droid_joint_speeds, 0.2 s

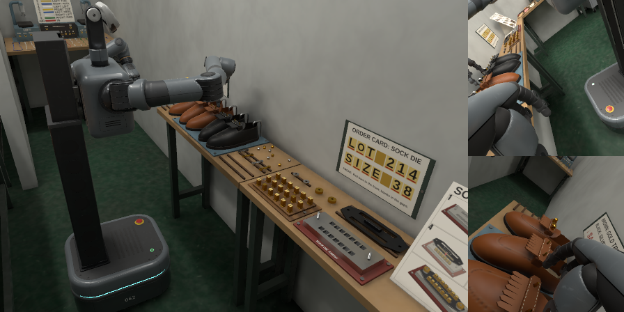R joints 88 47 -74 97 110 -53 -23, 560 61 896, 2 1 -100, 6 100 1, 57, tips 17 -4 124, 28 96 125, 6 43 75, -13 41 66. L joints -44 55 61 129 120 -104 -67, 250 441 876, 2 0 -100, -21 98 0, 45, tips 17 -4 124, 27 -88 125, 6 -44 75, -13 -40 66. Torso joints 509. Base. Camera -140 -1425 1485, 42 77 -48, 88 -47 3

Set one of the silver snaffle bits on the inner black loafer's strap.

[0.01, 0.01, 0.01, 0.01, 0.00, -0.01, 0.01, 0.40, 0.000, 0.000, 0.000, 0.000, 0.000, 0.000, 0.000, 0.000, 0.000, 0.000, 0.000, 0.000, 0.00, 0.00, 0.00, 0.00, 0.00, 0.00, 0.00, 0.53, 0.000, 0.000, 0.000, 0.000, 0.000, 0.000, 0.000, 0.000, 0.000, 0.000, 0.000, 0.000, 0.000, 0.000, 0.000, 0.00]
